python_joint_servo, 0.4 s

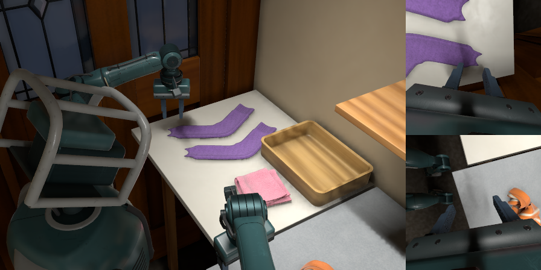R joints 132 40 -107 125 -61 67 -25, 344 -75 956, 12 25 -96, 96 21 17, 80. L joints 72 96 -58 96 93 -104 -103, 330 554 899, -1 1 -100, -97 25 1, 41. Torso joints 244. Base. Camera 107 -611 1731, 21 76 -61, 96 -27 0
right.servo_j([2.311, 0.700, -1.863, 2.175, -1.065, 1.176, -0.430])
right.gripper.move(0.080)
left.servo_j([1.253, 1.670, -1.004, 1.679, 1.621, -1.821, -1.802])
left.gripper.move(0.041)
torso.move(0.244)
base.move(0.000, 0.000, 0.000)

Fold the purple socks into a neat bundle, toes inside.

right.servo_j([2.312, 0.699, -1.863, 2.175, -1.065, 1.177, -0.430])
left.servo_j([1.239, 1.676, -1.020, 1.684, 1.622, -1.792, -1.799])
